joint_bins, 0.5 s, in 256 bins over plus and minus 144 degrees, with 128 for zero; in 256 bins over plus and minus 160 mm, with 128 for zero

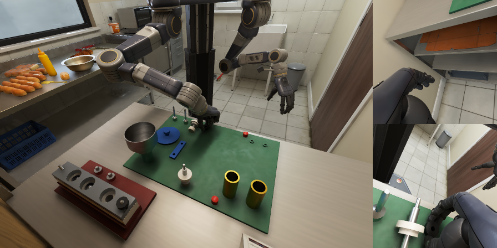R joints 52 71 -106 93 108 -70 -88, 359 -134 845, 1 0 -100, -54 84 0, 24, tips 15 27 125, 24 66 126, 7 66 126, -10 40 66, -21 39 59. L joints 18 -23 10 130 18 -78 -25, 302 270 833, -9 0 -100, -100 0 9, 96, tips 15 12 123, 21 -106 124, 4 -106 125, -13 -107 122, -28 -104 102. Torso joints 591. Base. Camera 898 -341 1321, -76 17 -63, 26 96 -6

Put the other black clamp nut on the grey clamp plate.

128 128 128 128 128 128 128 18 129 135 125 127 127 126 127 125 126 128 128 125 129 128 125 128 128 128 128 128 128 128 255 128 128 128 128 128 128 128 128 128 128 128 128 128 128 128 128 128 128 128
